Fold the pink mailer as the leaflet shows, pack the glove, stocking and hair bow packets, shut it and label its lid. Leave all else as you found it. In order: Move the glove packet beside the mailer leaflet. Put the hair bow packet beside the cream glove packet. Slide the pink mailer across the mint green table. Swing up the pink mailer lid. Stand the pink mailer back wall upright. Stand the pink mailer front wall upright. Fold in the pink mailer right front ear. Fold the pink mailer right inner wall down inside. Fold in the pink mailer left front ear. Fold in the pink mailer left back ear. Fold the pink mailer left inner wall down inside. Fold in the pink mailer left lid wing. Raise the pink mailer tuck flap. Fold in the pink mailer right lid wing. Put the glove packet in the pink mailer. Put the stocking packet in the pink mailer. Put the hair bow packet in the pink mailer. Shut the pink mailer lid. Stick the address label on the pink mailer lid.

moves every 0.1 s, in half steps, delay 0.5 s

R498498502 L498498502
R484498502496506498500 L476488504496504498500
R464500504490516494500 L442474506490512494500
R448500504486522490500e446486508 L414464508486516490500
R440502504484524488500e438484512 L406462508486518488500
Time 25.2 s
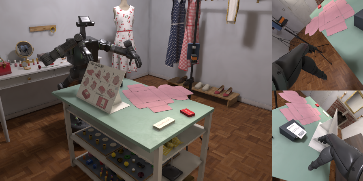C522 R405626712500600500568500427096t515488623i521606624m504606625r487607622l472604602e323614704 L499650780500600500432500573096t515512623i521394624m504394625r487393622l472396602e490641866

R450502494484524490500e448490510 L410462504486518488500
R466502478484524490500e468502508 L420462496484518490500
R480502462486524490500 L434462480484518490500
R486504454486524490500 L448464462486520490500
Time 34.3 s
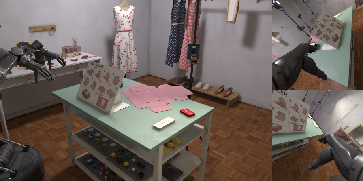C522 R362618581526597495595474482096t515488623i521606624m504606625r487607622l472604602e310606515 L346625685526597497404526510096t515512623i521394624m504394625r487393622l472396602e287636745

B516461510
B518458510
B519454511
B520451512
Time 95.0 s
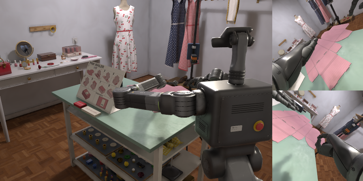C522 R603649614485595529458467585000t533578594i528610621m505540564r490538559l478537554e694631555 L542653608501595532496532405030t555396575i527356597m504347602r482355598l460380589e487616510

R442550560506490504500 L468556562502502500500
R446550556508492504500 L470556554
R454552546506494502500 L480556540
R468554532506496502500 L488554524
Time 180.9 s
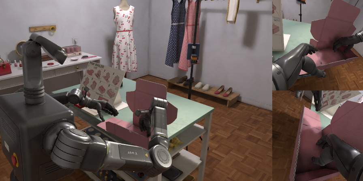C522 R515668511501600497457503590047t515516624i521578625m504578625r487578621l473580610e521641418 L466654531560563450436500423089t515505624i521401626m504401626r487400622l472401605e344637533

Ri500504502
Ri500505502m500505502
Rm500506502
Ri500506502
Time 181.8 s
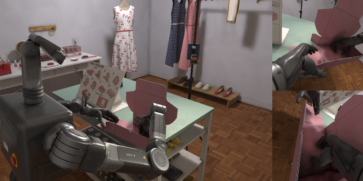C522 R515674512501600499457501590044t515516624i521575625m504576625r487578621l473580610e519644418 L467666534563558448436500423089t515505624i521401626m504401626r487400622l472401605e343641530

Ri501510501
Ri501510501m500505501
Ri501511501 L508500506
Rm499505501 L526500522
L548500536
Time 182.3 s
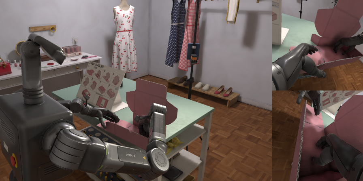C522 R515674512501600499457501590045t515516624i521575625m504577625r487578621l473580610e519644418 L468666534563558448436500423089t515505624i521401626m504401626r487400622l472401605e344642531

Ri501511501 L562500530
Ri501512500 L568502512
L570500488
L568500470
Ri500513501m500503501 L562500462t502497501
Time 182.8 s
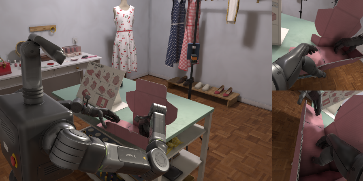C522 R515674512501600499457501590046t515516624i521576625m504578625r487578621l473580610e519644418 L469666536563558448436500423089t515505624i521401626m504401626r487401622l472401605e346643531

L556500458t503497501
Ri500514501m500503502 L546500460t504498501
L528500472
Ri500514501 L492500506t503501500e488492504
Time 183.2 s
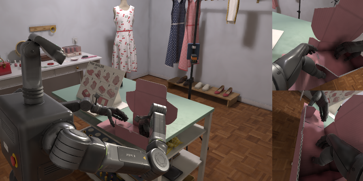C522 R515674512501600499457501590046t515516624i521576625m504579625r487578621l473580610e519644418 L482666538563558447436500423092t513507624i521401626m504401626r487401622l472401605e359649532

Ri500514501 L458500542
Ri500514501 L440500564
Rm500501502 L440500572502500504500t500502500
Ri500515501 L450498582508500510500t499502500
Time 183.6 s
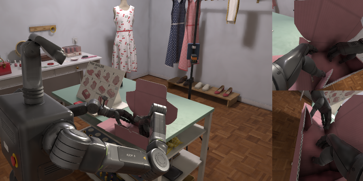C522 R515674512501600499457501590047t515516624i521576625m504579625r487578621l473580610e519644418 L493666530563558448436500423088t514504625i521401626m504401626r487401622l472401605e370656530

L466496588510500514500t498501500
Rm500501501 L496496590510500512500
Ri500516500 L526498586506500508500
Rm500500501 L556500574
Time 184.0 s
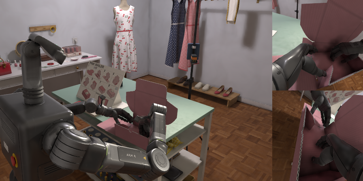C522 R515674512501600499457501590047t515516624i521576625m504579625r487578621l473580610e519644418 L487666536563558448436500423088t517504625i521401626m504401626r487401622l472401605e364651532

L572502556500502500500
Ri500517500 L582506522494508492500
Rm500500501 L572508488488514488500
L540508466488510488500
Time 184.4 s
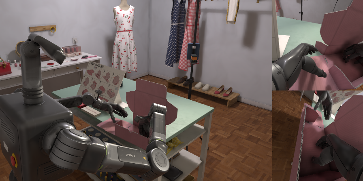C522 R515674512501600499457501590047t515516624i521576626m504579626r487578621l473580610e519644418 L480666553558565452436500423090t516506625i521401626m504401626r487401622l472401605e361644536

L496504462494502492500
Rm499500501 L454502466496490496500
L430500472498484498500
Rm499499501 L426500470e402488496
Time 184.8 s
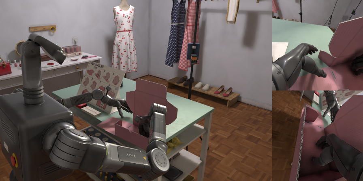C522 R515674512501600499457501590047t515516624i521577625m504579625r487578621l473580610e519644418 L492666564557564449434500425090t515506625i521401626m504401626r487401622l472401605e378645538

L436502460500496500500
Rm500499501 L458502446
Ri501514500 L484500434
L516500430
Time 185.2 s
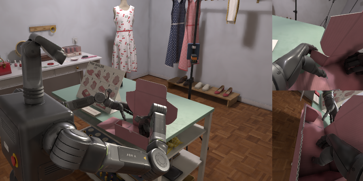C522 R515674512501600500457501590048t515516624i521579625m504579625r487578621l473580610e519644418 L494667557560558445432500427090t515506625i521401626m504401626r487401622l472401605e376649536

Ri501512500 L542500432i501501500
Ri501510500 L558500438
L562500444
Ri500509501m500500501 L558502454t501491502i501506501m500502500
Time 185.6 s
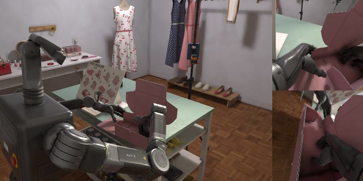C522 R515674512501600499457501590048t515516624i521579625m504578625r487578621l473580610e519644418 L481667549563558448436500423090t515506625i521401626m504401626r487401622l472401605e359646534

Ri500508501 L546500468t502481503i500510502m500506500
Ri500507501 L526500484t502474502i500513502m500508500
Rm500500501 Lt501483500i500508501m501504500
Ri501505500 Lt500498499i500501500m500499500
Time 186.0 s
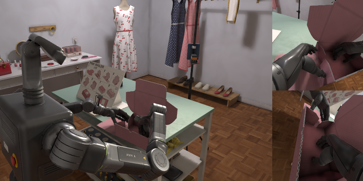C522 R515674512501600500457501590048t515516624i521581625m504577625r487578621l473580610e519644418 L486667536563558448437500423091t514506625i520400625m504401626r487401622l472401605e363652532

Lt500509499i500494499m500496500
Ri501504500 Lt500514499i500493499
Lt500513499i500493499m500496500
Ri500503501m500501501 Lt500511499i500495499m500496500
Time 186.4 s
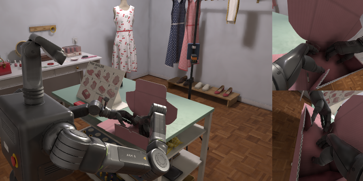C522 R515674512501600500457501590049t515516624i521582626m504578626r487578621l473580610e519644418 L495667528563558448436500423064t515488628i521411627m504407626r487401622l472401605e372657529

L502502502t500509499
Ri500502501 Lt500507499i500498499
Ri500501501 Li500498500m500497500
Lt500504499
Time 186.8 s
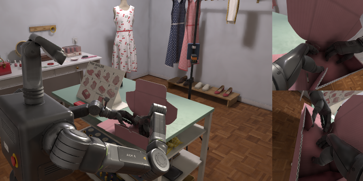C522 R515674512501600500457501590048t515516624i521581625m504577625r487578621l473580610e519644418 L495667528563557448436500423065t515488627i521409627m504407626r487401622l472401605e372657529

Ri500500501m500502500 Li500499500
Lt500503500
Ri500499500 L498502504t500503500i500499500
L482500518t500503500m500497499r500499500l500499500
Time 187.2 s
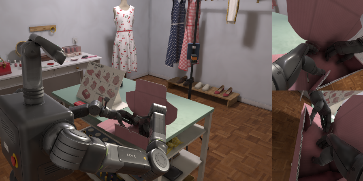C522 R515674512501600500457501590048t515516624i521581626m504577625r487578621l473580610e519644418 L495667528563557448436500423079t515498626i521404626m504405626r487401622l472401605e372657529

Ri500499500 L462498534t500504499i500498500m500496499
Ri500498500 L450496544t500505499i500497499m500496499r500498500l500499499
L446494546t500505499i500497499
Ri500498501 L446492544
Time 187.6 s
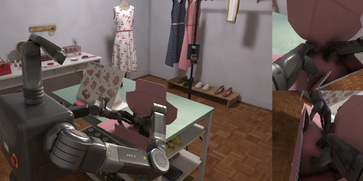C522 R515674513501600500457500590048t515516624i521580626m504578625r487578621l473580610e519644418 L495667528563557448436500423083t515501625i521403626m504404626r487401622l472401605e372657529

Ri500497501 L444488544i500499500
Rm500501501 L442484544
L442482542
Ri500496501 L462486528
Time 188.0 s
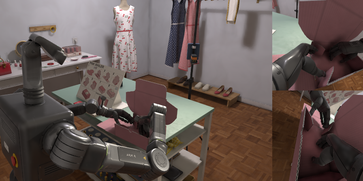C522 R515674513500600500457500590048t515516624i521580625m504578625r487578621l473580610e519644418 L488667534563557448436500423089t515504625i521401626m504400625r487399622l473402605e365653531

Le486480504
hold
Ri501496500
hold
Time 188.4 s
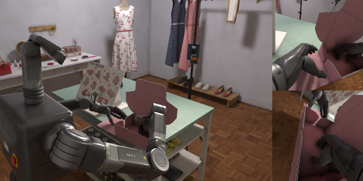C522 R515674513501600500457501590048t515516624i521579625m504578625r487578621l473580610e519644418 L476664543563557448436500423094t515508624i521399625m504399625r487399622l473403606e354645534

hold
hold
Ri500495500m500502501 L502500496
hold
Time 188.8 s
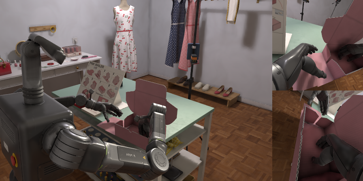C522 R515674513501600500457500590048t515516624i521579626m504578625r487578621l473580610e519644418 L471663547563557448436500423094t515508624i521399625m504399625r487399622l473403606e349640534

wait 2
L482492498514500498500t500493500i500507500m500506500r500505500l499506503
Ri500494500 L460484496530500496500t500488500i500512500m500512500r500511500l499512503
Rm499503501 L448478494538500494500t500488500i500512500m500513500r500511500l500510502
L448480492538502494500t500488500i500511500m500511500r500511500l500504500
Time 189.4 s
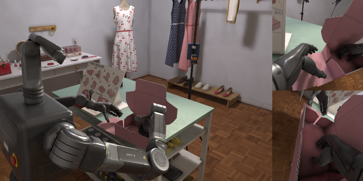C522 R515674513501600500457500590047t515516624i521579625m504577625r487578621l473580610e519644418 L471663547563557448436500423094t515508624i521399625m504399625r487399622l473403606e349640534

L450480490540502496500t500484500i500508500m500504500r500508500l500499499
Ri501494500 L452482490538502496500t500498500i500501500r500501500l499494498
L456490486538502494500t500493500i500505500m500503500r500502500l499497498
Ri501493500 L458498484538502492500t500503500i500501500m500502500
